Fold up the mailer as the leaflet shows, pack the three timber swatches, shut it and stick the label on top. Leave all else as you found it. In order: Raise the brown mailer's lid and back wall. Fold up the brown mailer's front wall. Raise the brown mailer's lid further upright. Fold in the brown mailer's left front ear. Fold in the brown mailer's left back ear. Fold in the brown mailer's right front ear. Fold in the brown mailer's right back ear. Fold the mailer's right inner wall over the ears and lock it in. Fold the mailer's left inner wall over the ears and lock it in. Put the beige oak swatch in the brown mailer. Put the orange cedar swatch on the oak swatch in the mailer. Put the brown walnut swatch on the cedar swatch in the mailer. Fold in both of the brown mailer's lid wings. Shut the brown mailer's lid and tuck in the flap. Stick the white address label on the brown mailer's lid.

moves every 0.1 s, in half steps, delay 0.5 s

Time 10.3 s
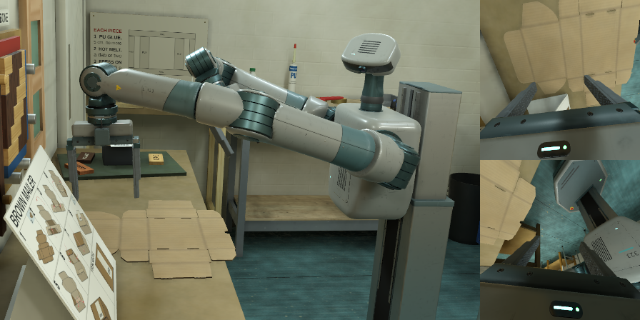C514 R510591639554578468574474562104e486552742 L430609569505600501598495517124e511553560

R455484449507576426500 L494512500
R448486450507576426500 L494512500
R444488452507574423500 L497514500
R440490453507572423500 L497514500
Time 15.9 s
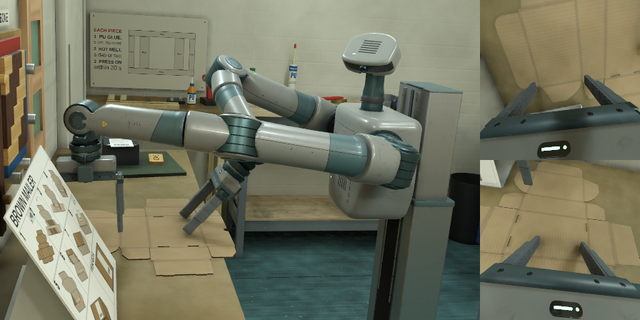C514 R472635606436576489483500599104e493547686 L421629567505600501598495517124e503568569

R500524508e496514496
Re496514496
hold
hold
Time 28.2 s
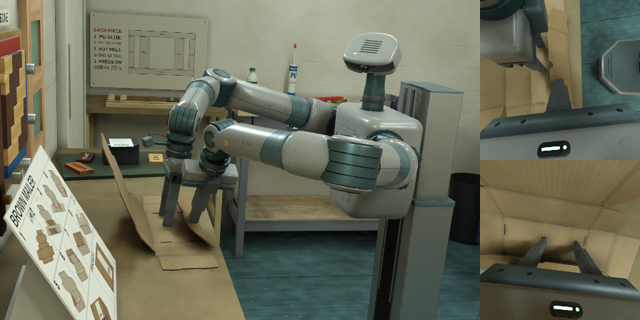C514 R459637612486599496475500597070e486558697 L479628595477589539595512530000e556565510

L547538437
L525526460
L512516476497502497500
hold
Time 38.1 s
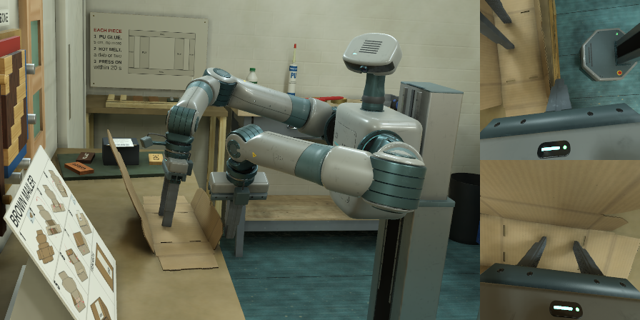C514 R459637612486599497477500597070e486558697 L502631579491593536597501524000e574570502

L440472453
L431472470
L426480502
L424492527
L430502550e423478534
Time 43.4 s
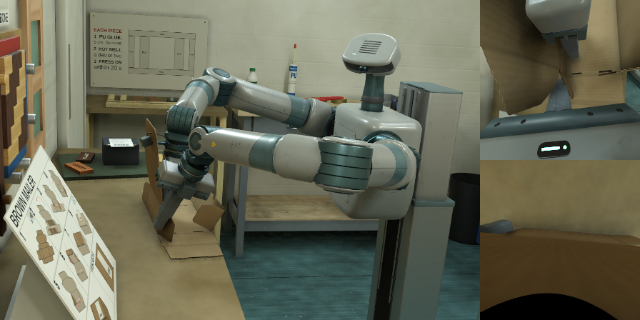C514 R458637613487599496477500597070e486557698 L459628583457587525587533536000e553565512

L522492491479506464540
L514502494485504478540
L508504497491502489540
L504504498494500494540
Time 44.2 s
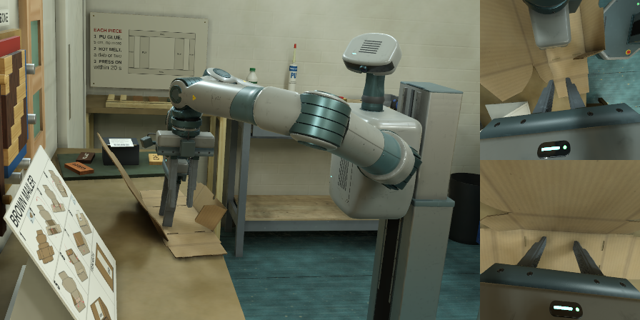C514 R459637613487599497476500597070e486558697 L472614578498600502597502525041e542548525

hold
hold
R497512494 L501498490504500507500
R494508486e505502480 L502498480509498517460
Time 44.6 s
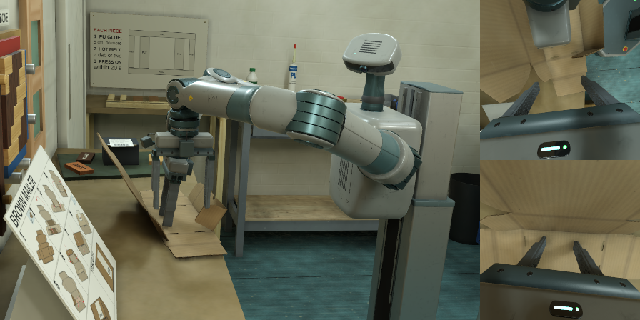C514 R459637613487599497476500597070e486558697 L473615577500600500597500524127e540548527

R489506471500506503500 L502498469512498525460
R486508454500510503500 L503500465513498527460
R483508445500516503500 L503498465513498527460e572526445
R482508441500518503500 L505498466513498527460
R482508441500520503500 L504496467513498529460
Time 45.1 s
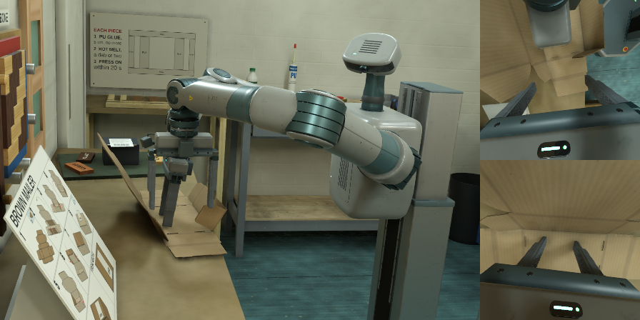C514 R459637613487599497476500597070e486558697 L473615577500600500597500524127e541548526

R482508444500518503500 L504498467513498527470
R488508461500514503500 L502498477509500520500
L501498487504500510500
R496508493
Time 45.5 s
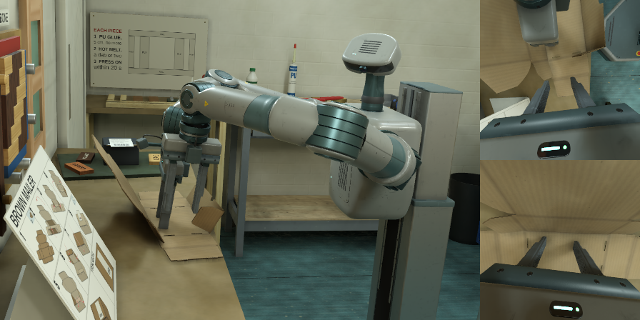C514 R457637607487599498480500598070e488558690 L473615572486599507596512526047e551552517

hold
L501500501
hold
hold
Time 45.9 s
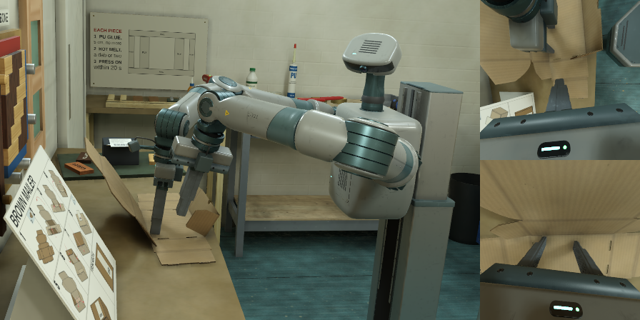C514 R454637598487599499490500599069e491562679 L473615566471595514593524528000e563557509

hold
L501500501
hold
hold
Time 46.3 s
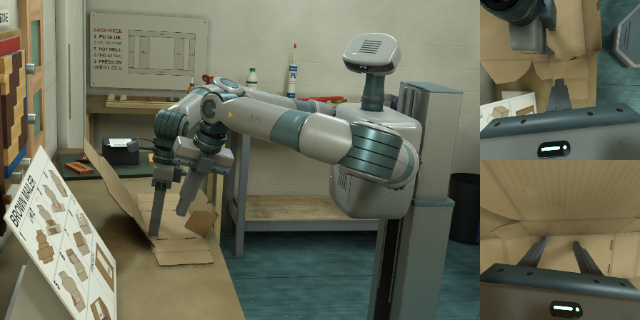C514 R454637597487599499491500600070e492562677 L473614566470594515593525528000e564558509

R499488501 L488506492503498503500
R499472507500498503500 L473512485506498506500
R501468540500490503500 L456520474509496511500
R503472578499480501500e472466587 L444522469510494513500
R505484610500474500500e463470620 L438524466510494515500
R504494617500472500500e466476622 L434524465510494515500
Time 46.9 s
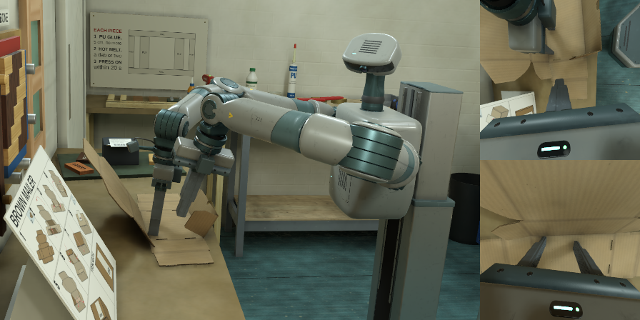C514 R454637597487599499491500600070e492562677 L473615566470594515593525528000e564558509

R503508586500480500500 L433526460512494517500
R504522548 L430528461512494517500
R505530515 L410538469514494514500e462528511
R503532506501498499500 L394546487516496510500e431528526
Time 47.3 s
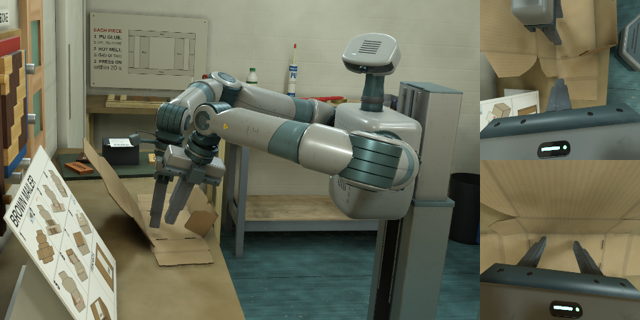C514 R454633603486599498485500599070e490559683 L466618561465592519591528532000e564561508

R502528504 L399542531516498507500e420520534
R502524504 L424530571511500505500e429514534
L475516587e461502521
L521506576499500501500
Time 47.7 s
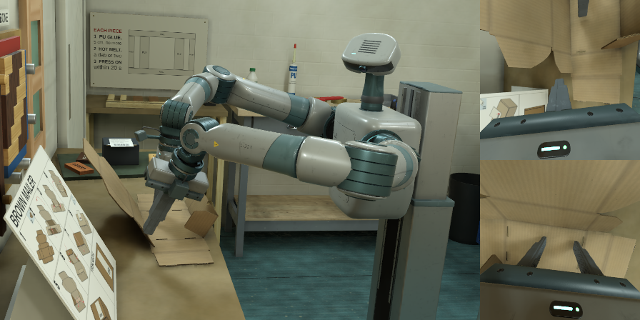C514 R454635616486599496474500597070e486556700 L454623555457587523587533537000e563566507

R502524504 L556500545490500499500
L573496522484500496500
L572486514
L568484518
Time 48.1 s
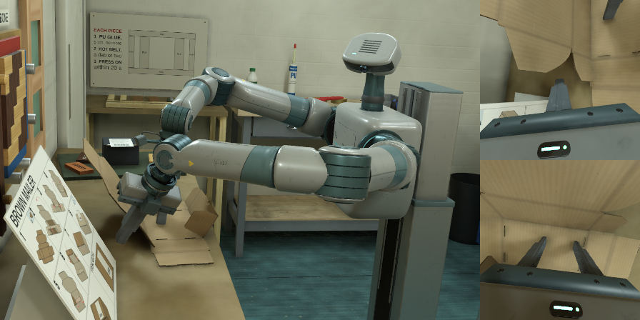C514 R454637616486599496474500597070e485557700 L439630561453583530585533540000e551569512

L559480537e524484492
L549482558
R500524506 L534496577
L515508586
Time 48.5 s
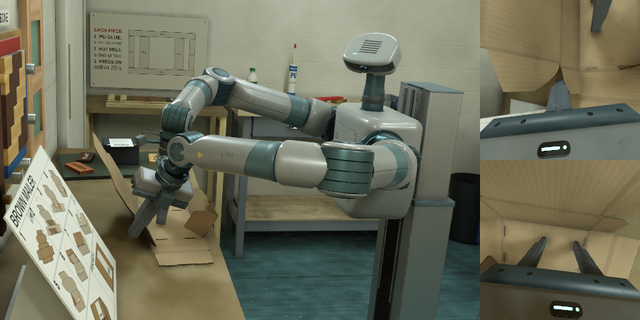C514 R454637616486599496474500597070e485558700 L447629567454585526585535538000e553567511

L493518582
L473524571
L460528553e441494535
L454526534e448500531
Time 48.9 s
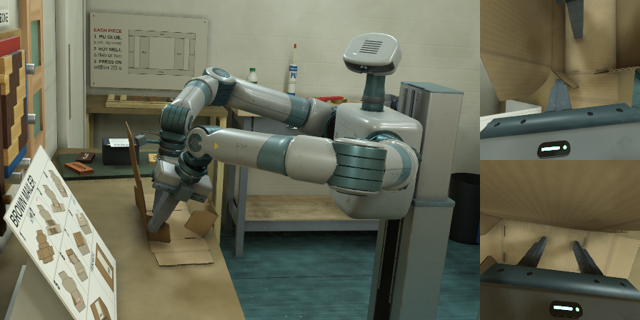C514 R454637616486599496474500597070e485558700 L457627573454586524586535538000e558565509

L466518518
L485506507
L508480500
L531456494499500499500
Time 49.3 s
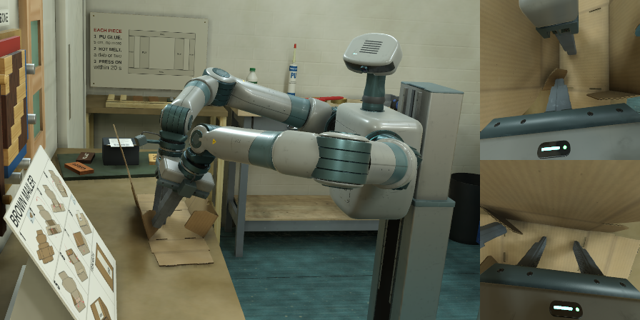C514 R454637616486599496474500597070e485558700 L456629585454586524586535538000e552564513

L552428489496500493500
L566414483490502482500
L563424483481506468500
L555442483474508455500e467432546
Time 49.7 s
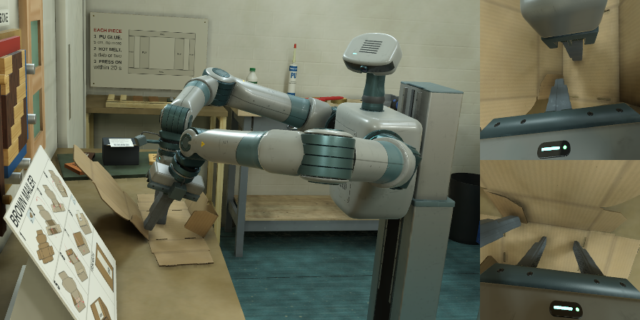C514 R454637616486599496474500597070e485558700 L451632588455586524586535538000e545563517

L545458485471510447500e442432566
L541468486469508446500e431440575
L532480489473508452500e438456568
L525494491479506464540
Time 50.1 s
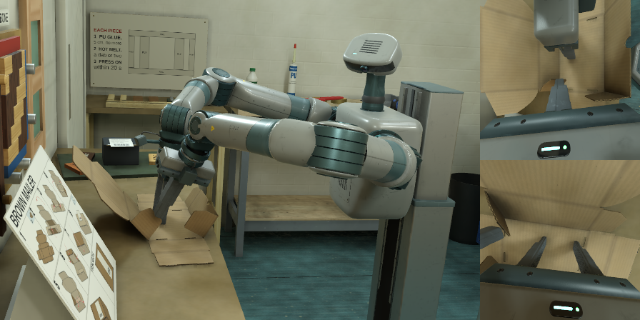C514 R454637616486599496474500597070e485558700 L459622586459589522588532536000e550559515

L515502495487504476540
L508504497491502486540
L506504500496500493540
L501502501497500497540
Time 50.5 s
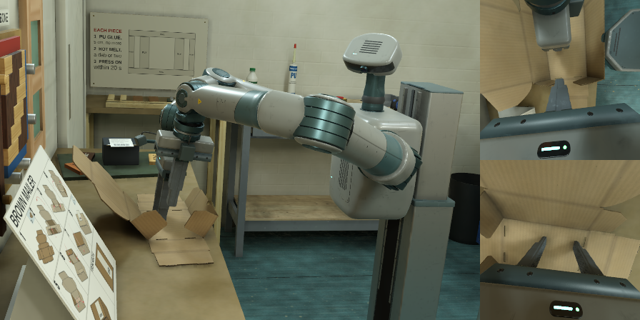C514 R454637616486599496474500597070e485558700 L467615583486599508595511529000e544549523

L500502500500500500540
L499500501500500500535
hold
hold
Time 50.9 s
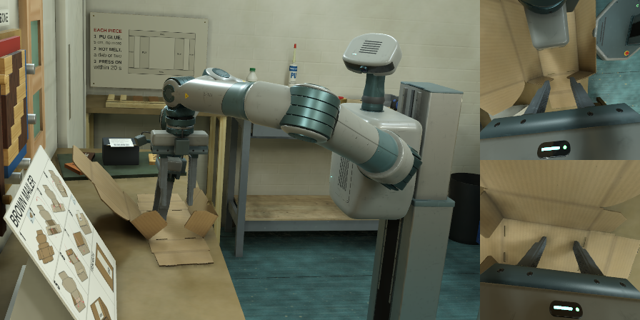C514 R454637616486599496474500597070e485558700 L469615582499600501597500526066e538546530

L496514502
L496530502
L496538504
R500520506 L499534507500500500460
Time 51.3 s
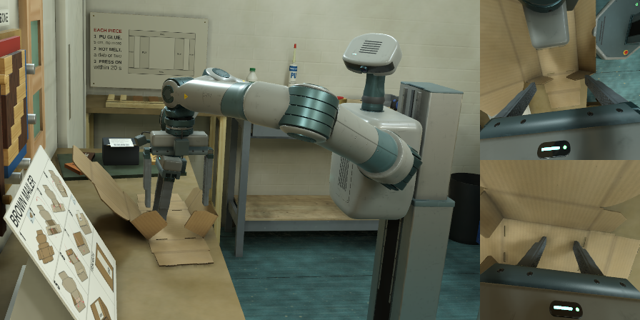C514 R454637616486599496474500597070e485558700 L469615582500600500597500526127e537546530

R504496507500500500500 L500520506500500500460
R509466514499500499500 L502514504499500499460
R514430535488500492500e499466562 L500496500500500497488
R517394558477500486460 L503480500500500497540
R519386582464498480460 L503478500500500497540
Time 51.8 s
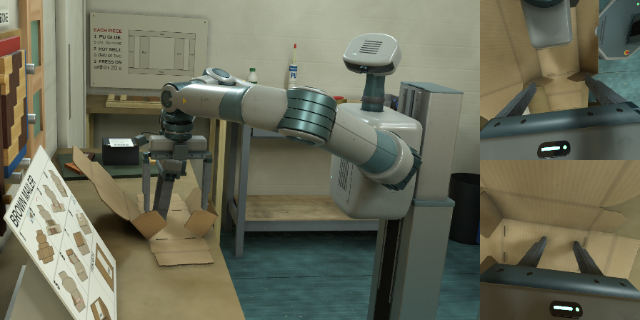C514 R454637616486599496474500597070e485558700 L469619582500600500597500526127e536547530

R523394597457498475460 L503486503500500497531
R542416607451496473470 L503502503
R563440608446496470500e509552713 L501514501
R590468603444496472500 L501520501
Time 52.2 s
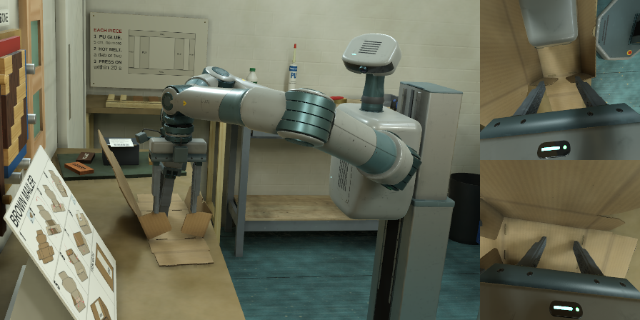C514 R455633618488599495474501597070e485556703 L468619582499600500597502526079e536548530

R607494594447496474500 L501522501
R606534568457496481500 L504520504
R591570538467498485500 L504522504500500500473
R560582507479498491500e513580556 L504528504e493504504
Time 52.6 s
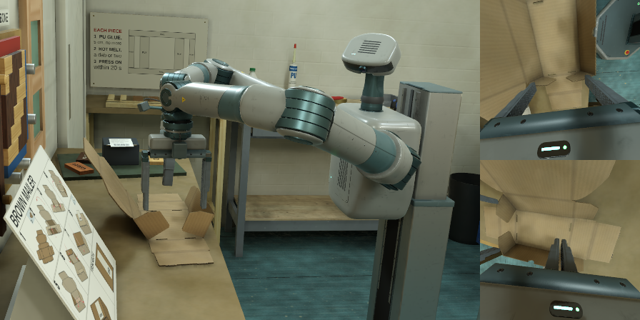C514 R459616632499596474475525593000e484553731 L468617582500600500597500526127e536547531

R531574491486498492500e502562524 L504532504501500499460e492510503
R510550487 L504534504501500496460e490510504
R501532490 L503532503501500496482
R498516496499500499500
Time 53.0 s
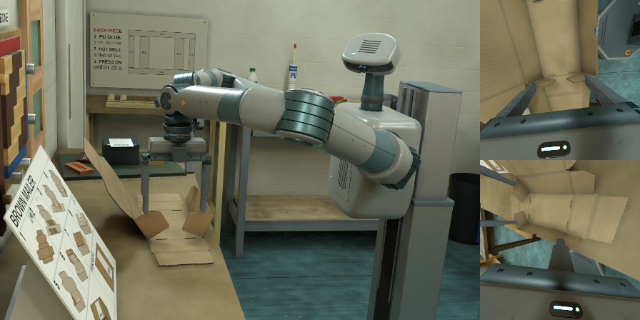C514 R476615648512583445478556580000e490569768 L468619582500600500597500526125e536548530

hold
hold
hold
L501522501501502499500
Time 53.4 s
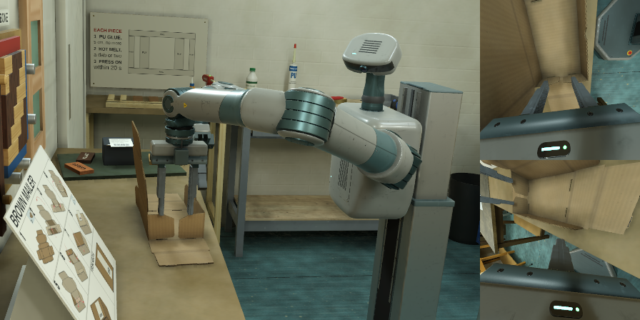C514 R481626647516577439480563575000e490576771 L469621583499600500596501526058e536548530

hold
hold
hold
hold
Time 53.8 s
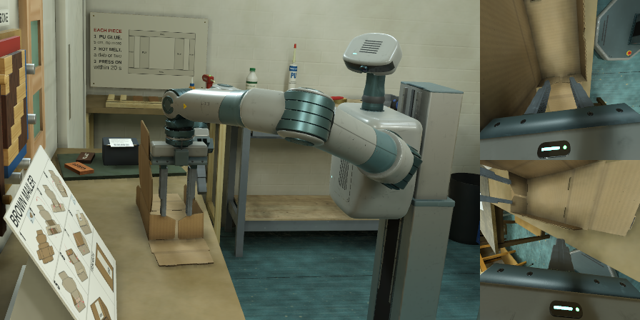C514 R481628647516577438480564574000e490578770 L469622583499600499596501526051e535548531

hold
R500500497
hold
hold
R499500499
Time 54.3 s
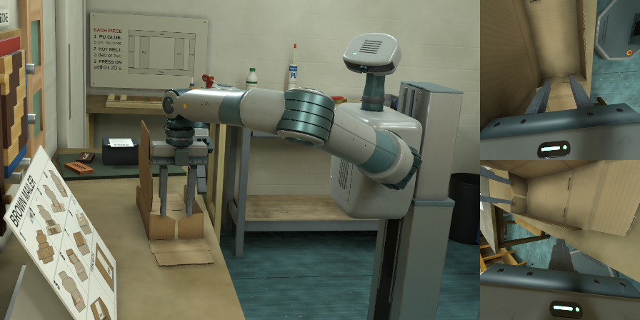C514 R481628647516577438480564574000e490578771 L469622583499600499597501526051e536548530

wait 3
R462500508
R427498513499500499500
R407498505
R413500486
R433502458
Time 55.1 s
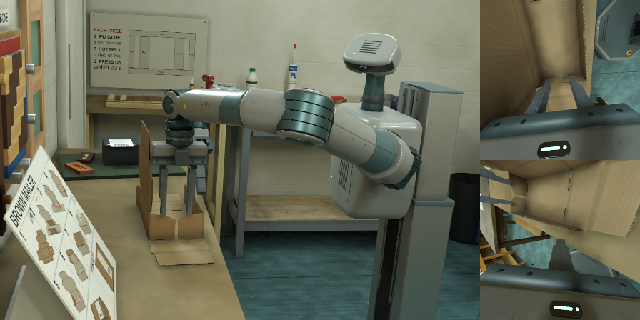C514 R481628646516577438480564574000e490578770 L469622583499600499597501526051e536548530

R449504435e472502428
R470506424e474494428
R488508425500502503500e479492435
R511506433
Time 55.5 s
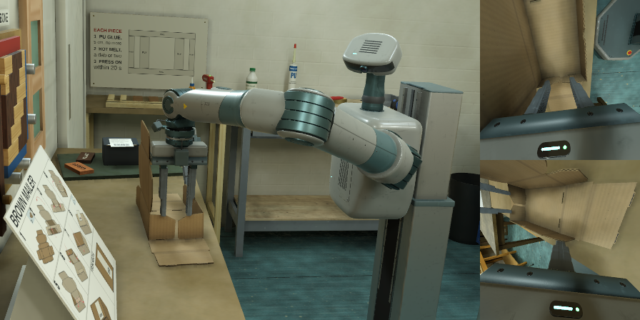C514 R470628648517576438481565574000e489580769 L469622583499600499597501526051e536548530

R528504439 L503524500
R546502452
R553500465
R543500481
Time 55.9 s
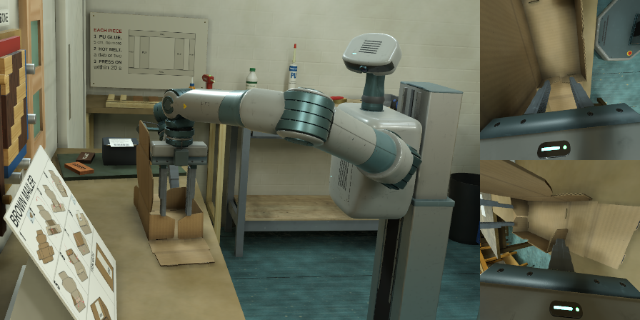C514 R462628638518576438481565574000e485581759 L469622584499600500597501526051e536548530

R524496492
R502482510
R484464529
R460448553499502501500
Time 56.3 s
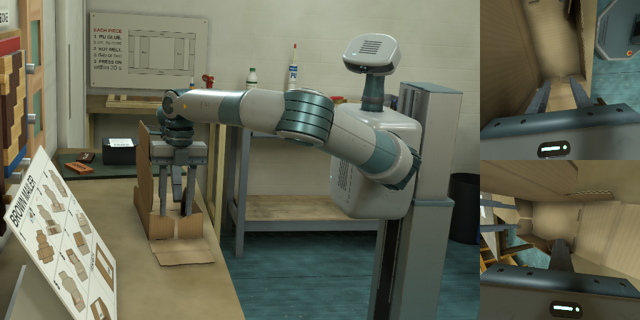C514 R467629629516577438480564574000e483579752 L469622584499600500597501526051e536548530

R439446572497506506500
R420468581495512514500e523492566
R406492584493520521500e527496573
R397514587494524527500
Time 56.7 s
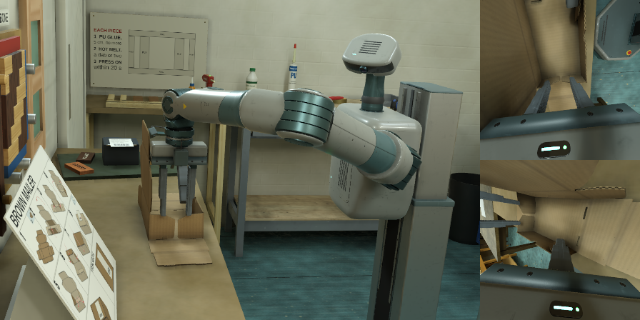C514 R470628628516577438480564574000e483578751 L469622584499600500597501525051e535548531

R394520582494524527500
R385516559495518520500
R378512530
R372512489e470520436
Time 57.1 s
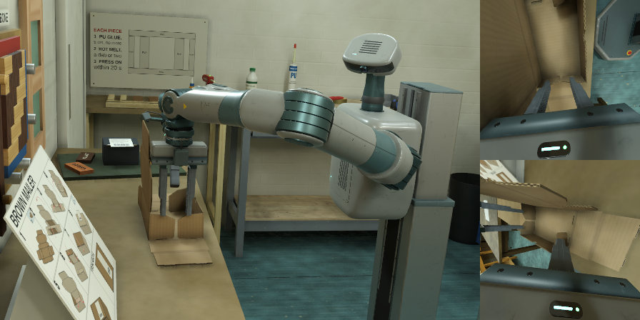C514 R460621639510576436480565574000e485576759 L469622584499600500597501525051e535548530

R377516452
R408520414501500501500
R445522392
R499516405
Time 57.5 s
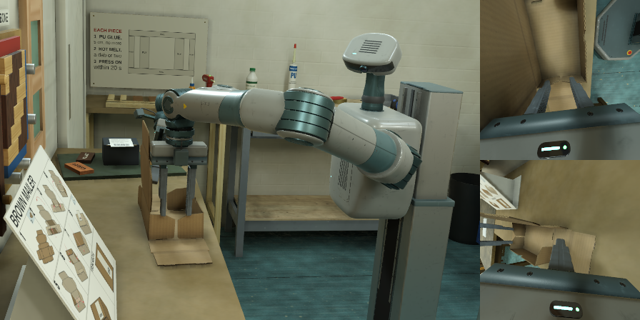C514 R443623652492574433481565574000e490578770 L469622584499600500597501525051e535548530

R542510438e494492475
R569504489e509486531
R580500527e520486566
R580498535e521486567
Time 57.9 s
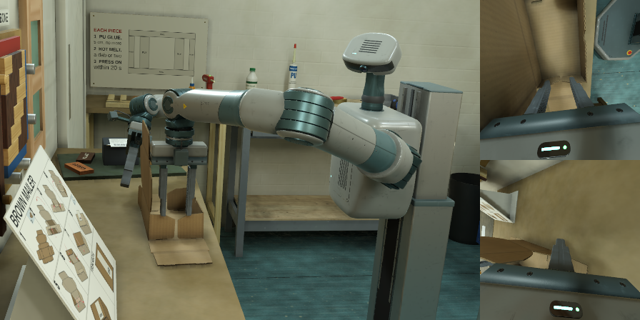C514 R424626645492574433481565574000e484581758 L469622584499600500597501525051e535548530

R578500525
R578502497
R576504473
R565506449
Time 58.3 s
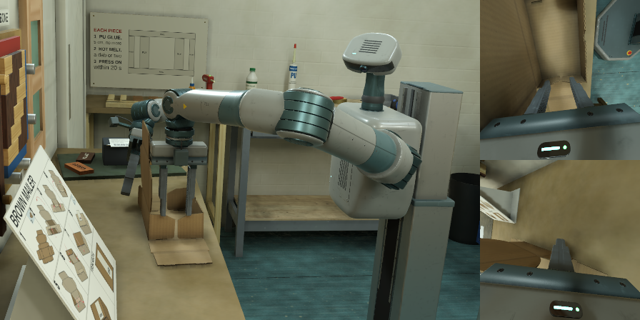C514 R430628636490574433480564574000e482581750 L469622584499600500597501525051e535548530

R550508437
R527506429
R506504431e483494440
R486504437
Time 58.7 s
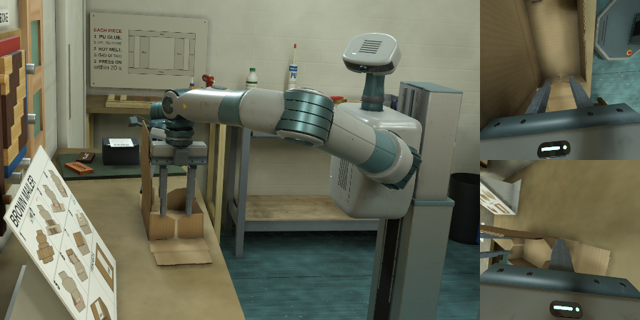C514 R442628639490574433480564574000e485578760 L469622584499600500597501525050e535548530

R472502445
R474500464
R485496483
R500482514
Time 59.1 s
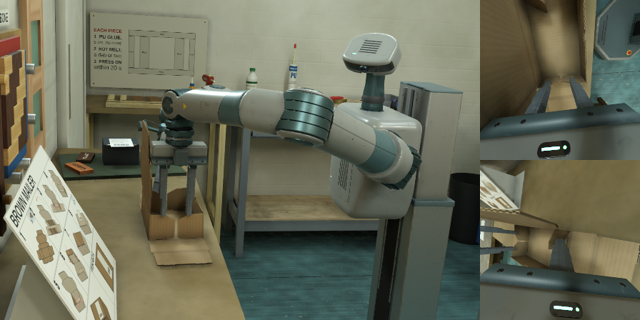C514 R450629629490574433480564574000e484577755 L469622584499600500597501525050e535548530

R512464542501500501500
R519450579510498498500
R518444609520496497500
R507456634537492494500e524440548
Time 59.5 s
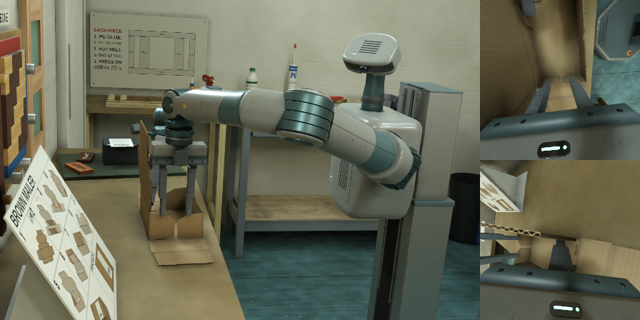C514 R446629621491574433480564574000e482577746 L469622584499600500597501526051e535548531

R495472647549490492500e519434524
R486496650561488492500e513434498
R485514643565488493500e507444481
R486538630569490494500e501456465
